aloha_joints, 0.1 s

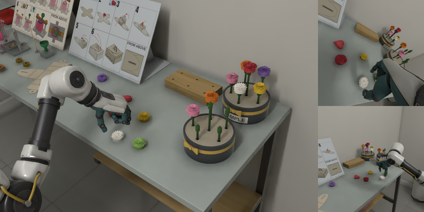R joints 12 22 116 -5 -98 45, 448 -386 57, 0 0 -100, 70 -71 0, 37, tips 15 11 124, 15 82 125, 6 43 75, -10 40 66, -22 39 59. Torso joints 302. Base. Camera -220 -827 725, 72 32 -61, 37 -93 -5
[0.206, 0.379, 2.027, -0.082, -1.711, 0.794, 0.38, 0.015, 0.011, 0.124, 0.015, 0.082, 0.125, 0.006, 0.043, 0.075, -0.010, 0.040, 0.066, -0.022, 0.039, 0.059, 0.302, 0.000, 0.000, 0.000]

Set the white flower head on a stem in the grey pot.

[0.197, 0.374, 2.019, -0.089, -1.695, 0.796, 0.36, 0.015, 0.014, 0.124, 0.015, 0.080, 0.125, 0.006, 0.043, 0.075, -0.010, 0.040, 0.066, -0.021, 0.039, 0.059, 0.302, 0.000, 0.000, 0.000]
